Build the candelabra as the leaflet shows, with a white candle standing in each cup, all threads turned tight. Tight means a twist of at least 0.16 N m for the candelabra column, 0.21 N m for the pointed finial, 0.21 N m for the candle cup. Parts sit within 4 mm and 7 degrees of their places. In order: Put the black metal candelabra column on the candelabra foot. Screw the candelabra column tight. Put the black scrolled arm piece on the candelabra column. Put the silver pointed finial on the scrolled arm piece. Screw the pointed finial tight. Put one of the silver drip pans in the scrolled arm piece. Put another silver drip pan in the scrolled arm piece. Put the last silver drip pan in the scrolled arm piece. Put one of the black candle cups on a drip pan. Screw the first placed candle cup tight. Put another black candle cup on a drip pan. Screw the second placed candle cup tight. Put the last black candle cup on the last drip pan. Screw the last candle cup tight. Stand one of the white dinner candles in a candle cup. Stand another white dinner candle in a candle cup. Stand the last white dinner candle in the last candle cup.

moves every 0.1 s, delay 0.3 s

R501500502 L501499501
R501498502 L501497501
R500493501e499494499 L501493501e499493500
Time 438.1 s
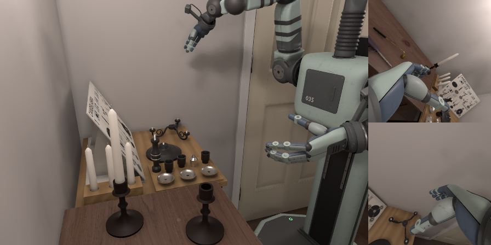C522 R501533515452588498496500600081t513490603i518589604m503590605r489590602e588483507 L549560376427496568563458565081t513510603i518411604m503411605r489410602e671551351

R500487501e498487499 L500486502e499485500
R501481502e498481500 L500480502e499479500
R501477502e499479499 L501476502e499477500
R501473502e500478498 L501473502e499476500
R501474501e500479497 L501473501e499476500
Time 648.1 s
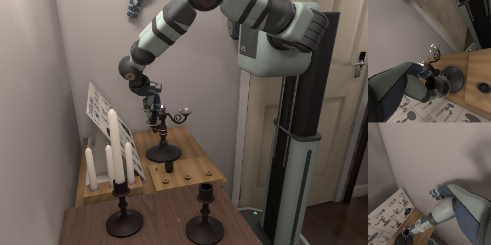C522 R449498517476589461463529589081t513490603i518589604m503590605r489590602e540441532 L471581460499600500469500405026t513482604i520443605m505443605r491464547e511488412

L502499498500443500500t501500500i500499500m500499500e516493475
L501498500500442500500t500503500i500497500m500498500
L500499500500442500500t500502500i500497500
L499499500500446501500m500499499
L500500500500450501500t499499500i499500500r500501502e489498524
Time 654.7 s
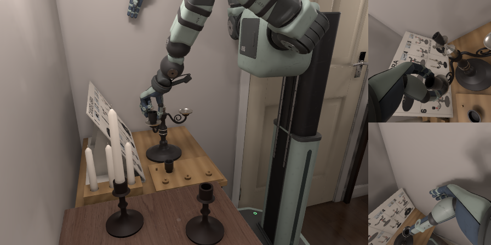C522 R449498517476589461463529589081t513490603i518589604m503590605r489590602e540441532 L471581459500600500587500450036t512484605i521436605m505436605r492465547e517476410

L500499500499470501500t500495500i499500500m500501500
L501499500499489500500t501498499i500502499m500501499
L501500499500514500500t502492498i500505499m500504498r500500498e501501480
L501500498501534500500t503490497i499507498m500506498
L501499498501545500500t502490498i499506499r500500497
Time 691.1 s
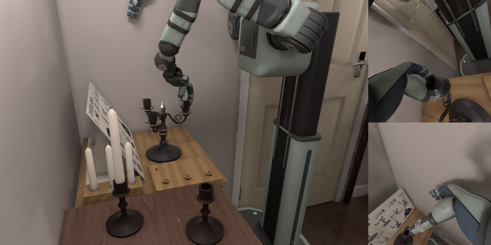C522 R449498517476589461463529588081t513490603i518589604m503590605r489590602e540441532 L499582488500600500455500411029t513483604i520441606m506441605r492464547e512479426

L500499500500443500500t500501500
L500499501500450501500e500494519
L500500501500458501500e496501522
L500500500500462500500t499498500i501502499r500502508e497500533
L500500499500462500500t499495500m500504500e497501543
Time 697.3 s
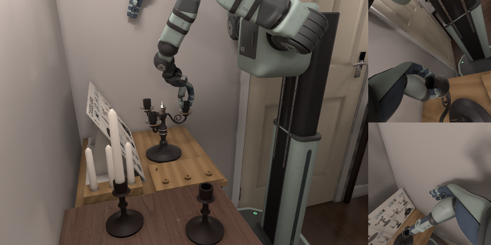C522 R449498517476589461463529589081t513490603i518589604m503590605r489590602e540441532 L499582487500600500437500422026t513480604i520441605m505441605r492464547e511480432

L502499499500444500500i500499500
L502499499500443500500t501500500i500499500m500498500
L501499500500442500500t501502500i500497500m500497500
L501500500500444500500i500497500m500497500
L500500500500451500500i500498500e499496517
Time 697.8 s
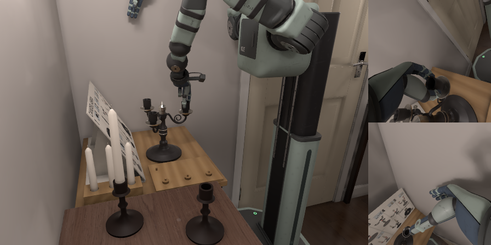C522 R449498517476589461463529589081t513490603i518589604m503590605r489590602e540441532 L499581487500600500505500400030t512482604i520440605m505440605r492464547e514477421

L500500501500458501500r500500501e496501520
L500500500500461501500t500498500i500501500m500501500r500502509e497500533
L501500499500462500500t500495500i500505500m500505500e498501543
L501499500500461500500t500495500e496508545
L501499500500462501500t500495500i500502500m500505500e494517541
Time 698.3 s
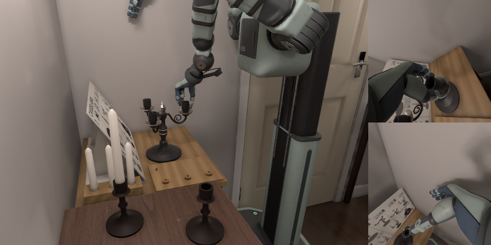C522 R449498517476589461463529589081t513490603i518589604m503590605r489590602e540441532 L500581487500600500574500433034t513484604i520437605m505437605r492465548e514475427

L500499499500474501500t500498500i499501500m500501500
L500499498499491500500t501493498i499503499m500504498r500500498e498507507
L500500498499512499500t502488497i499506499m500506498
L501501498500529499500t502486496m500507497r500500497e498497457
L501500498500538500500t501486497i499507499m500507498e504489452
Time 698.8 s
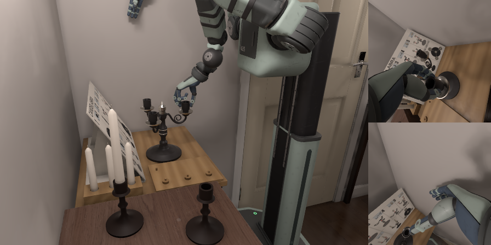C522 R449498517476589461463529588081t513490603i518589604m503590605r489590602e540441532 L500581488500600500598500481027t512480605i520441605m505440605r492466555e512480447

L501499499500541500500r500500498e508488458
L501499500501542500500t498486496r500500498e508491467
L501499500501544500500m500507498r500500498e505498472
L501499500501550500500
L500499500501555499500r500500498
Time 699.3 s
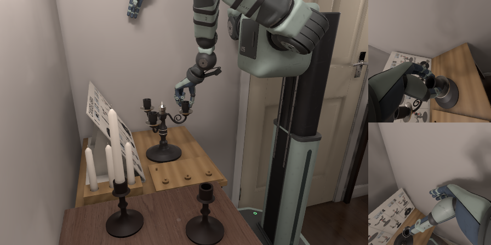C522 R449498517476589461463529589081t513490603i518589604m503590605r489590602e540441532 L499581487500600499569499427025t515479604i520441605m505441605r492466552e514475427

L500499500501558500500t499489498i500505499m500506499r500500498
L500499501501558500500r500500498
L501499501500558500500t499488497i499506498m500506498r500499498
L501499501500551500500t499492498i499504499m500504499r500499499
L501499501500530501500t500498500i500501500m500501500r500500501
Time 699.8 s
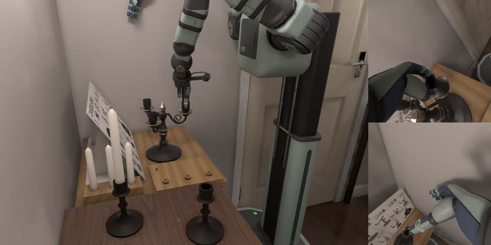C522 R449498516476589461463529589081t513490603i518589604m503590605r489590602e540441532 L499581487500600500479500402026t513480605i520442606m505441605r492466549e512479423

L501499500500504501500t500500499i500499500m500499500
L501499500500474501500t499500500i500499500
L501500500500453500500t499500500i500499500m500498500
L502500499500444500500t499500500i500498500m500498500
L502499499500442500500t500503500i500496500m500496500
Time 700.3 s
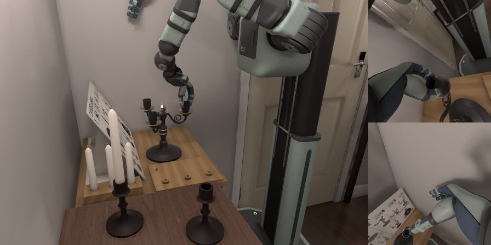C522 R449498517476589461463529589081t513490603i518589604m503590605r489590602e540441532 L499581488499600500450500414029t514482605i520441605m505440605r492466549e511480429

L502499500500442500500e504496493
L501499501500445500500r500500502
L500500501500452501500r500500504e498497519
L500500500500458501500r500500505e496500525
L500500500500462500500t500497500i500503500m500503500r500500504e498499537
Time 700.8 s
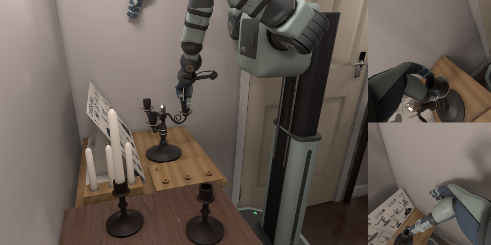C522 R449498517476589461463529589081t513490603i518589604m503590605r489590602e540441532 L500581487501600500547500412036t513485605i520437605m505436606r492466550e514476422

L500499500500462500500t500494500i500506500m500506500r500500503e498501544
L501499500500461501500e495511544
L501499500500464501500t500495500i500506500m500506500e494518538
L500499499500477501500t500497499i499503499m500502499
L500500498499495500500t501491498i499504499m500504498r500500498
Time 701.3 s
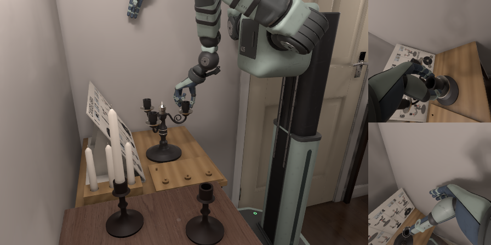C522 R449498517476589461463529589081t513490603i518589604m503590605r489590602e540441532 L500581487500600500593500463028t513481605i520440606m505440606r492466555e513477441

L501500498499516499500t502486496i499505498m500506497e498497476
L502500498500532499500t502484496i499506499m499507498r500500497e501491458
L501500498500539500500i499507498e505487454
L501499499500541500500m500507498r500500498e507489461
L501499500501541500500i499508498r500500498e507492470
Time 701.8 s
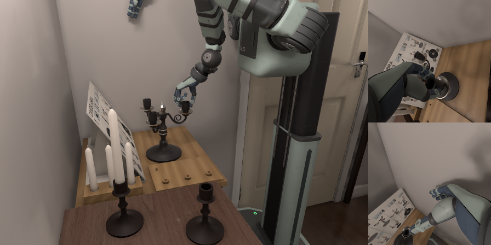C522 R449498517476589461463529589081t513490603i518589604m503590605r489590602e540441532 L500582488501600500592499460026t514480604i520442605m505441605r492466553e512478438

L501499500501545500500t499486497r500500498
L501499500501552500500
L500499500501556499500r500500498
L500499500501558499500
L500499500501558500500
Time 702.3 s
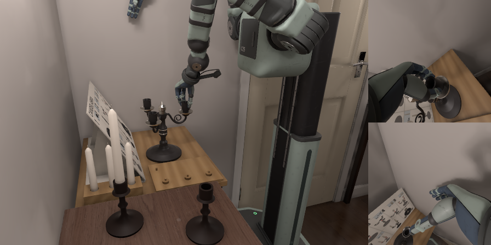C522 R449498517476589461463529589081t513490603i518589604m503590605r489590602e540441532 L499581487500600499537499407026t514480605i520442605m505442605r492466551e514476422

L501499501500558500500t499485496r500499498
L501499501500547500500
L501499501500525500500
hold
Lt498485496r499499499
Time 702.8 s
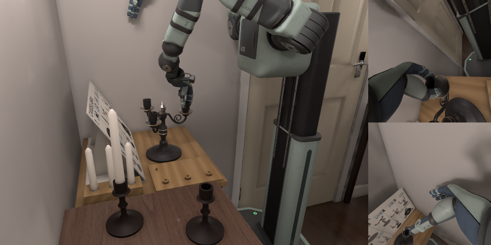C522 R449498517476589461463529589081t513490603i518589604m503590605r489590602e540441532 L499582487500600500443500418026t514480605i520442605m505441605r492465548e511480431

hold
Lt499492498i500504499m500504499
L500499501500501501500t501499500i500501500m500501500r501501501
L501499500500491501500t501500500i500499500m500499500
L501500500500468500500t501500500
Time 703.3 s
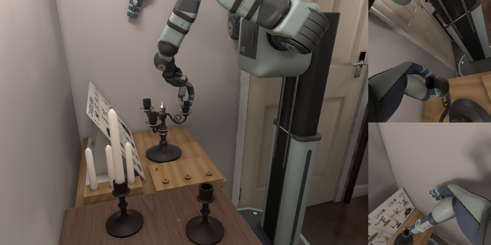C522 R449498517476589461463529589081t513490603i518589604m503590605r489590602e540441532 L499582487500600500437500422026t513480605i520442605m506441605r491464547e511480432

L501500499500450500500t500501500i500499500m500499500
L502499499501444500500i500498500m500498500
L502499499501443500500t500503500i500495500m500496500
L502499500500442500500i500497500
L501500500499446501500r500500502
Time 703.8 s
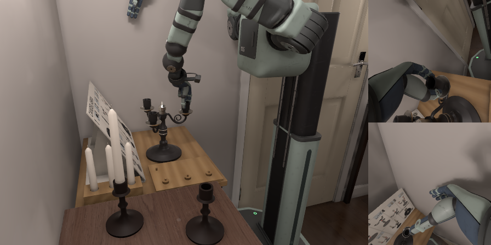C522 R449498517476589461463529589081t513490603i518589604m503590605r489590602e540441532 L499582487500600500492500400030t514483605i520440605m506440606r492465548e513478423

L500500501500453501500t499501500r500501505e498498520
L500499501500460501500e496502523
L500499500500462500500t499495500i500503500m500503500r499500506e498500536
L500500499500461500500t499494500i500505500m500506500e498503545
L500500500500461501500t500494500i500505500e495513544
